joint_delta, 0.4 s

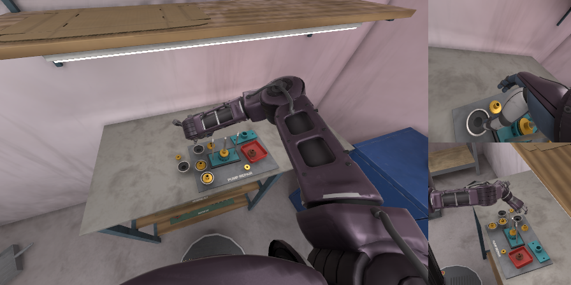R joints 94 11 -122 92 53 -73 142, 561 -3 1025, 17 19 -97, 76 -64 0, 67, tips 13 -1 105, 20 79 105, 5 79 105, -8 34 55, -18 33 50. Torso joints 806. Base. Head -7 52. Camera 126 -11 1521, 62 -7 -78, -12 -99 0

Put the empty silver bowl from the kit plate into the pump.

R422494489490378535572500t500500500i500500500m500500500r500500500l500500499 B500500500
